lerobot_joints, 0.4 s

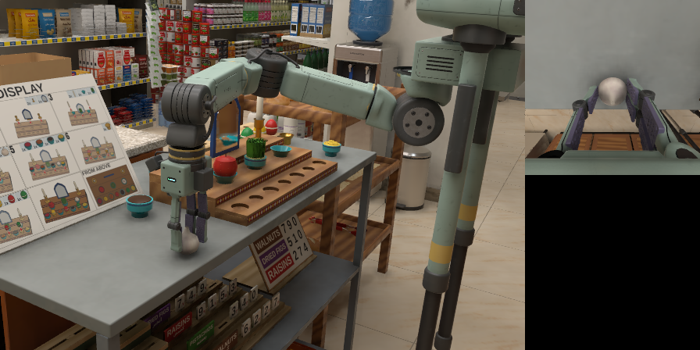R joints -20 103 -94 85 -76 87 104, 488 509 34, -1 0 -100, 0 -100 0, 46. Torso joints 612. Base. Camera -90 1286 475, 46 -83 -31, -87 -50 5
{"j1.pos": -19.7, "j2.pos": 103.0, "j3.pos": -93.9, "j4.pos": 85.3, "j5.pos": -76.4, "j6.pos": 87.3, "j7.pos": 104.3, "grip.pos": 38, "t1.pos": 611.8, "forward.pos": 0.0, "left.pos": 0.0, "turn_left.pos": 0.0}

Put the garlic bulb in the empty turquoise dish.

{"j1.pos": -10.6, "j2.pos": 105.2, "j3.pos": -89.9, "j4.pos": 98.0, "j5.pos": -74.5, "j6.pos": 88.0, "j7.pos": 108.4, "grip.pos": 33, "t1.pos": 610.7, "forward.pos": 0.1, "left.pos": 0.1, "turn_left.pos": 0.0}
